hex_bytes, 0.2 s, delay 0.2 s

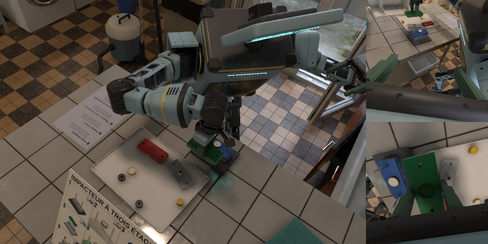R 127 796 521, 0 100 -1, -63 -1 -78, 50. L 608 664 743, -87 45 -19, -20 3 98, 110. Base. Camera 950, 5 78 62, 100 -6 0

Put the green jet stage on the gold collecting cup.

7FE646806818802819A87800800800800800800000800800800
